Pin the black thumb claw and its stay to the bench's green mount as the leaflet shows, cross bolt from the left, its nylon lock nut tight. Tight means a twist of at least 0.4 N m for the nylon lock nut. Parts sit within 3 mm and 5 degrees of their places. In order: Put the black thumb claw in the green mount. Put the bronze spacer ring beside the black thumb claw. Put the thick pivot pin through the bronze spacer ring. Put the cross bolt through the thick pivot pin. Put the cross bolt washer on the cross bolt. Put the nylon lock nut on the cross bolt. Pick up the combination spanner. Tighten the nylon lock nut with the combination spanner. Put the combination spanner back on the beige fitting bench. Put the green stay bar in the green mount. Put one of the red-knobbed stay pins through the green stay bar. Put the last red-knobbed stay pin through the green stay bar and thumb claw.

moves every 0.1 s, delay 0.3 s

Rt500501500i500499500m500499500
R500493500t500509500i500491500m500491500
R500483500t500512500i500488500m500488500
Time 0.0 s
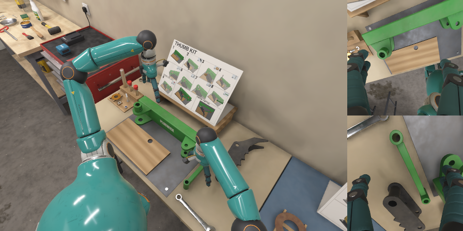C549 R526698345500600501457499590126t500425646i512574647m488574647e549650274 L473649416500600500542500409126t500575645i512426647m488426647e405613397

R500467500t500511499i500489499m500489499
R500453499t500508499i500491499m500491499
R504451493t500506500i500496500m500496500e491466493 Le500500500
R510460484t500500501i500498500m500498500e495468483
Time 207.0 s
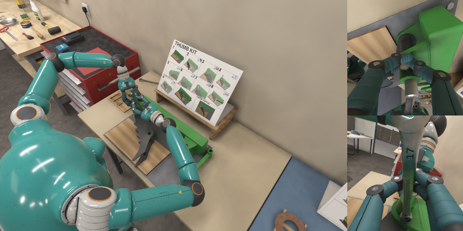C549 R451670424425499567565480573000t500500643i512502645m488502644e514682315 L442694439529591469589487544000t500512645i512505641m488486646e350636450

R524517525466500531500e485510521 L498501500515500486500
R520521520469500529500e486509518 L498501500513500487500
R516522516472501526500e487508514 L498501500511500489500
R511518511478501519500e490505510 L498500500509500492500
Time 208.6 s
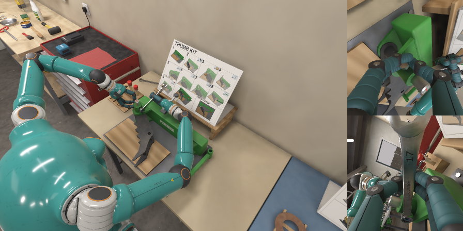C549 R469682443426499567533587537000t500500643i512502645m488502644e504688329 L442694438560580503576441529002t500514646i512505641m488485646e334635446

R480479479531500471500 L502500501489500511500i500482504m500497500
R475482474535500468500e505508480 L502500501485500514500t500503500i500484504m500499500
R473488471538500466500e503511479 L502499501482500517500m500501500
R472495470537499466500 L502500501480500518500t500499500i500495501
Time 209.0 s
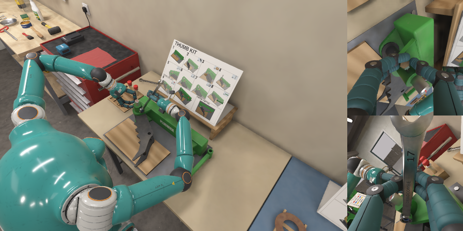C549 R464674438426499567555558560000t500500643i512502645m488502644e506690324 L442694439555584497580449533015t500519645i512494643m488480646e337635447

R472503470537499466500 L502501501479500519500i500497501
R473510471538500466500 L502500501480500519500
R475518473538500466500 L502501501483500516500
R479523477536499467500e485527480 L502501501487500512500
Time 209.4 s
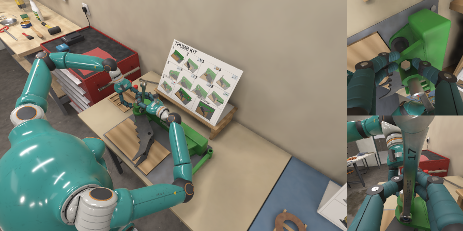C549 R452670425426499567566486573000t500500643i512502645m488502644e506696315 L442695439532591472588482543023t500521645i512482646m488480646e351637450

R483525482532499470500m500485492e484524483 L501501501492500509500
R487524487527499476500e484521486 L500501501495500505500
R493514493516499486500 L500500500498500502500
R500500500500500500500 L500500500500500500500
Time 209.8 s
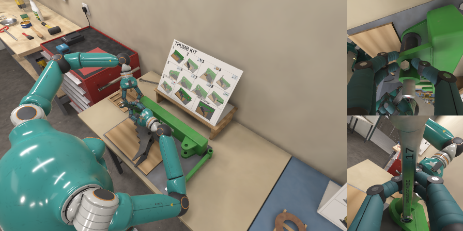C549 R442679414426499567542422546000t500500643i512501645m488502644e500708306 L442695439513586451589512544023t500520645i512481647m488480646e363640450

hold
hold
hold
Rt500520486i500483490m500486492
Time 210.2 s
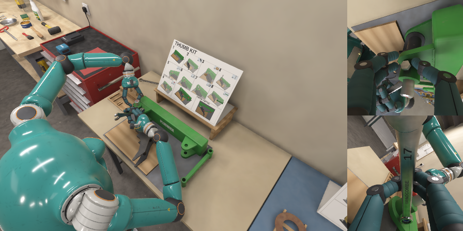C549 R440682412426499567532412535000t500500643i512501645m488502644e498710305 L442695439510585449589515543023t500520645i512481647m488480646e364640450

R500500500500500500500
Rt500519486i500484490e506494499
Rm500487492e511489499
R502497500e513487499
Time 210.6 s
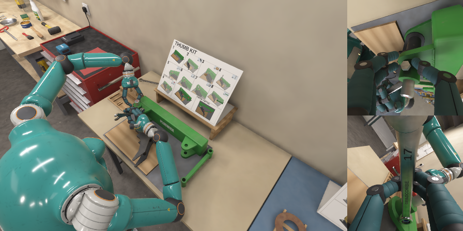C549 R440682412426499567532412535000t500500643i512501645m488502644e498710305 L442695439510585449589515543023t500520645i512481647m488480646e364640450

Rt500518486i500485491e507492499
Rm500488493 L500500500
Rt500517486i500486491
Ri500486492
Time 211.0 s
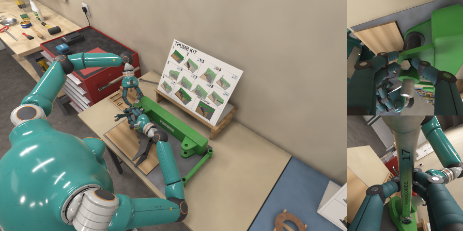C549 R440682412426499567532412534000t500500642i512501645m488503644e502706305 L442695439510585449589515543023t500520645i512481647m488480646e364640450

R500500500t500515488i500488493m500490494
Rt500510493i500493496m500495497
Rt500504497i500498499m500501500
Rt500498500i500503501m500505502
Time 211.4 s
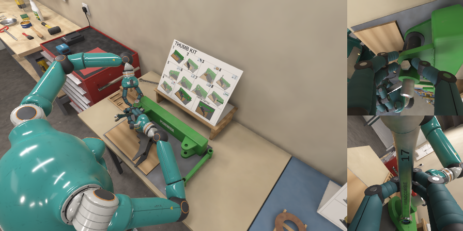C549 R440682412426499567532412535000t500499641i512501644m488502643e502706305 L442695439510585449589515543023t500520645i512481647m488480646e364640450

Rt500495501i500505502m500507503
Rt500496501i500504502
Rm500503502
Rt500506498i500496499m500495499
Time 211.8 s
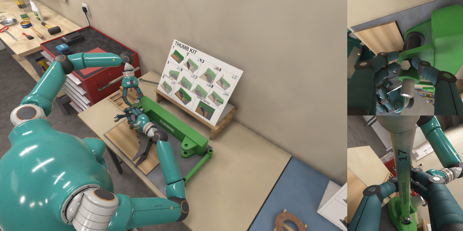C549 R440682412426499567532412535000t500496642i512503645m488505644e502706305 L442695439510585449589515543023t500520645i512481647m488480646e364640450

Rt500517492i500487494m500486494
Rt500524486i500481489m500480489
Rt500517490i500486492m500487493
Rt500509495i500492496m500493497
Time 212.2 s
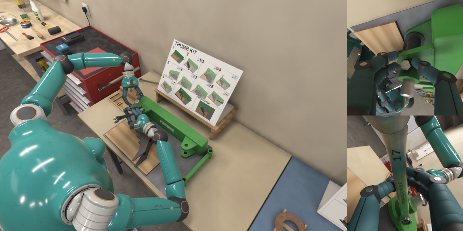C549 R440682412426499567532412535000t500495642i512504646m488507646e502706305 L442695439510585449589515543023t500520645i512481647m488480646e364640450

Rt500502499i500497499m500498500
Rt500496502i500502502m500503502
Rt500495502i500503501m500504501
Ri500502501m500503501
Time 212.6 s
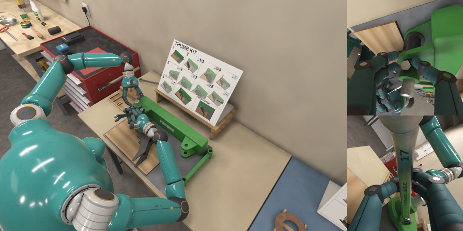C549 R440682412426499567532412535000t500500641i512502645m488504644e502706305 L442695439510585449589515543023t500520645i512481647m488480646e364640450

hold
Rt500501500i500499500m500499500
Rt500512495i500491496m500491496
Rt500521488i500483491m500483492
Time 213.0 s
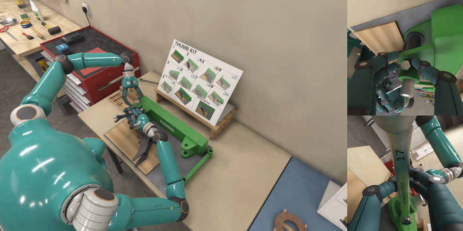C549 R440682412426499567532412535000t500495643i512505646m488507646e502706305 L442695439510585449589515543023t500520645i512481647m488480646e364640450

Rt500521487i500482490m500483491
Rt500513492i500488494m500490495
Rt500506497i500494497m500495498
Rt500501500i500499500m500501500
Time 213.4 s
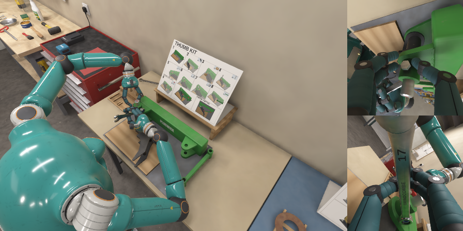C549 R440682412426499567532412535000t500499641i512502645m488503645e502706305 L442695439510585449589515543023t500520645i512481647m488480646e364640450

Rt500496502i500503502m500504502
Ri500502501m500503501
hold
hold
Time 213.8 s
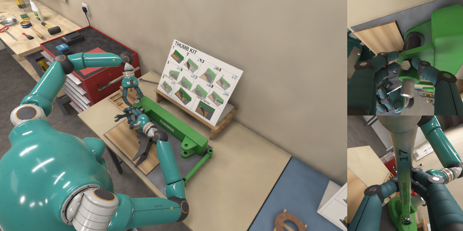C549 R440682412426499567532412535000t500498642i512503646m488505645e502706305 L442695439510585449589515543023t500520645i512481647m488480646e364640450

hold
Rt500505497i500496498m500495498
Rt500515491i500488493m500488494 Lt500496500i500504500m500504500
Rt500522485i500482489m500481490 L502501499499500502500t500495500i500505500m500505500
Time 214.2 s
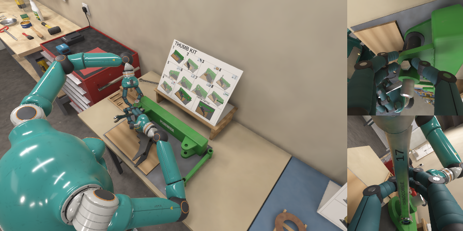C549 R440682412426499567532412535000t500495643i512505647m488507646e502706305 L442695439510585449589515543023t500520645i512481647m488480646e364640450

Rt500515491i500487493m500488494 L503501498497500504500t500495500i500505500
Rt500507496i500493497m500494497 L503501498496500504500t500495500i500505500m500505500
Rt500501500i500499500m500499500 L502501499497500503500t500495500i500505500m500499500
Rt500495502i500503502m500504502 Lt500501500i500505500
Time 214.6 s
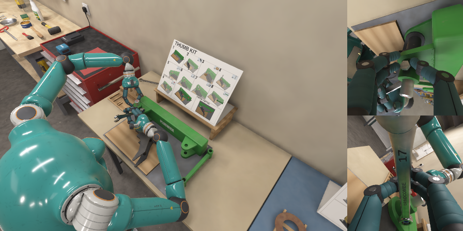C549 R440682412426499567532412535000t500500640i512502644m488503644e502706305 L443695438508584447588519543014t500516645i512485647m488484647e366641450

L501501498t500501500i500506500
Ri500502501 Li500506500m500501500
Lt500499500i500501500
Rt500504499i500497499m500497499 Lt500489496i500507496m500509497
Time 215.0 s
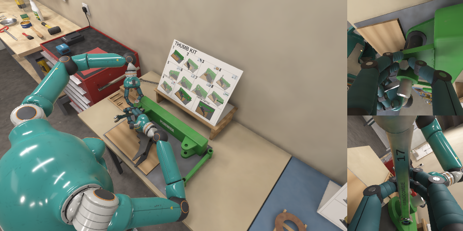C549 R440682413426499567532412535000t500496642i512504646m488506646e502706305 L443695438506583445588522543011t500515645i512491647m488483647e368641450

Rt500515493i500489494m500489495 Lt500479490i500514492m500517493
Rt500523486i500482489m500482490 Lt500473485i500518490m500522490
Rt500519488i500485491m500485492 Lt500477487i500512493
Rt500511493i500491495m500491495 Li500509495m500522490
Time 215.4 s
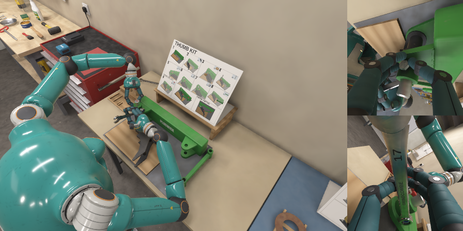C549 R440682413426499567532412535000t500497642i512503646m488504645e502706305 L443695438506583445588522543002t500511644i512499643m488484646e368641450

R502497500497500503500t500504498i500496499m500497499 L500499498500500499500
R504493502492500507500t500498501i500501501m500502501 L500499498502500498500
R507488505486500512500t500496502i500503502m500504502 L499498498504501496500
R510483509480500517500t500497501m500503501 L499498498507501493500
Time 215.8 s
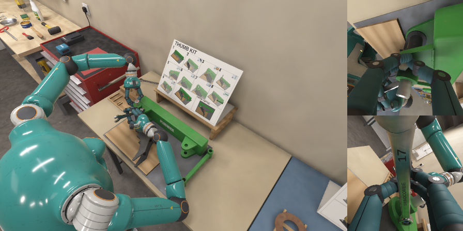C549 R440682413426499567534413536000t500499641i512503645m488503645e503705305 L443695438506583445588522543000t500510644i512504641m488484646e368642450

R515481515475500523500 L499498498509500491500
R519481519471500527500t500501499i500500499m500499500e512476516 L499498498511500489500
R522485523467500529500t500513494i500491495m500491496e511475518 L499498498513500487500
R525490527465500531500t500522488i500483491m500484492e507477520 L498498497515500485500
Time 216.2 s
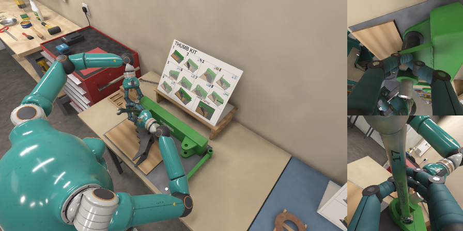C549 R444675417426499567553438558000t500494643i512505647m488507646e507699309 L443695438513587453589510544000t500510644i512504641m488485646e363640450

R527496529464500533500t500522487i500482491m500483491e503481520 L498499497516500484500
R528503528464500533500t500514492i500488495m500490495e500484520 L498499498517500484500
R527511527465500532500t500507496i500494497m500495497e498488519 L498497498517500484500
R525516524466501531500t500501499i500499500m500501500e495493518 L497495497516500484500t500478488
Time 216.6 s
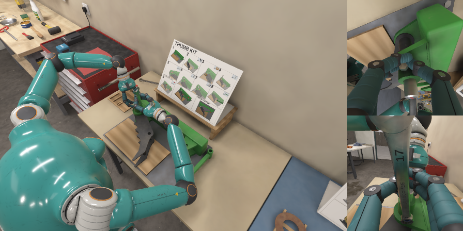C549 R455670429426500567567503574000t500499641i512502645m488503645e510689318 L443695438531591472588483543000t500510644i512505641m488485646e351637450

R521521520468501529500t500496501i500503501m500504501e490501517 L497496497515500485500
R516522516471500527500m500503501e487507515 L498496497514500486500t500477487m500519492
R510520511477500522500e488508512 L498496497511500489500
R506516507483500515500 L498496497507501492500
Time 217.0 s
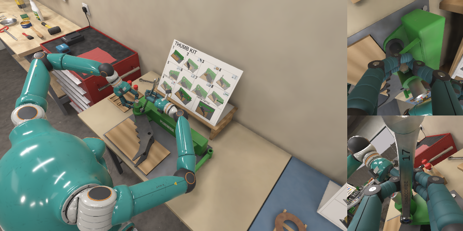C549 R466676440426499567549567555000t500497642i512504646m488505645e507686326 L443696438551586494582454535000t500510645i512505641m488487645e340635448

R503509503490500508500t500501500i500499500m500499500 L498496497504501495500
Rt500512495i500490495m500491496
Rt500521489i500483491m500484492
Rt500522486i500481489m500482490
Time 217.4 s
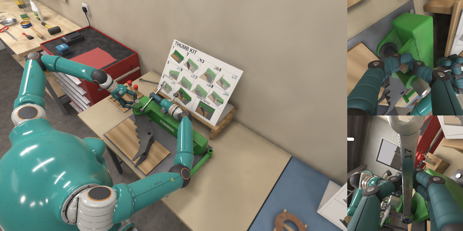C549 R469683444426499567529589534000t500495643i512505647m488507646e504687330 L443695438560580503576442529000t500510644i512505641m488487645e335635447

R500500499t500520487i500481490m500484491
Rt500519488
Lt500484492i500505497m500513495
R499498498501500499500 Lt500496498i500501499m500503499
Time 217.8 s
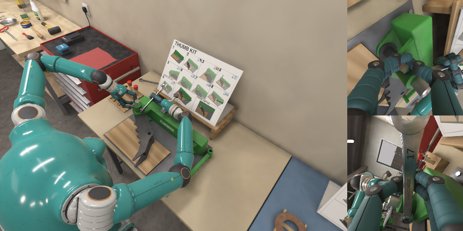C549 R469684444426499567529590533000t500500641i512503645m488503644e504687330 L443695438560580503576442529000t500510645i512505641m488487645e335635447

R498496497504500497500t500520488i500481490m500484492 L499496497500500499500t500501500i500499500m500499500
R497491495510500492500 L499496498498500501500t500502500i500498500m500498500
R493485492516500485500 L499497499495500505500t500502499i500496500m500497500
R488479487524500478500 L501499500488500511500t500504499i500492501m500495500
